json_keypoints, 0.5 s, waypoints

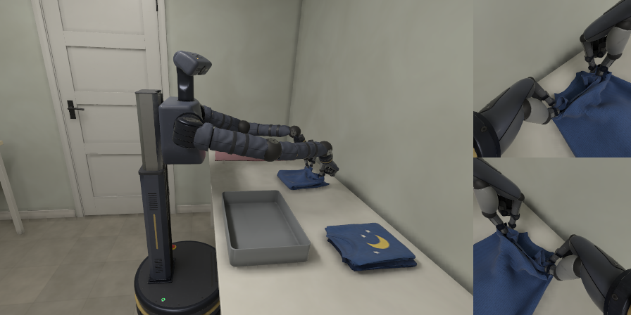R 749 -24 56, -12 21 -97, 92 38 -3, 0, tips 16 38 125, 18 51 126, 7 45 62, -10 43 55, -22 42 51. L 733 113 55, -7 -23 -97, -99 16 3, 0, tips 15 -37 125, 17 -50 125, 6 -45 63, -10 -43 56, -22 -42 51. Base. Camera 135 -1159 592, 12 93 -35, 99 -12 4
{"right": {"points": [763.6, -49.9, 171.9, 739.8, -28.0, 55.9, 758.3, -20.3, 55.3], "thumb": [15.7, 37.6, 125.4], "index": [18.1, 51.3, 125.7], "middle": [6.6, 44.8, 62.5], "ring": [-10.2, 43.0, 55.4], "little": [-22.0, 41.5, 50.5]}, "left": {"points": [741.7, 140.7, 171.3, 723.4, 114.8, 55.1, 743.1, 111.6, 54.4], "thumb": [15.4, -37.0, 125.0], "index": [16.7, -50.5, 125.3], "middle": [6.3, -44.9, 62.9], "ring": [-10.1, -43.3, 55.7], "little": [-21.9, -41.6, 50.9]}, "base": [0.0, 0.0, 0.000]}

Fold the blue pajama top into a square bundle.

{"right": {"points": [772.0, -47.8, 161.5, 748.0, -26.1, 45.5, 766.9, -18.2, 44.8], "thumb": [16.8, 56.8, 118.8], "index": [19.6, 34.0, 118.8], "middle": [6.6, 44.9, 62.4], "ring": [-10.4, 43.5, 55.8], "little": [-21.6, 41.4, 50.8]}, "left": {"points": [749.3, 141.4, 161.1, 730.9, 115.5, 44.9, 750.6, 112.3, 44.3], "thumb": [18.9, -70.2, 109.0], "index": [23.2, -20.1, 108.8], "middle": [6.3, -45.0, 62.8], "ring": [-10.2, -43.6, 55.6], "little": [-21.5, -41.6, 50.9]}}
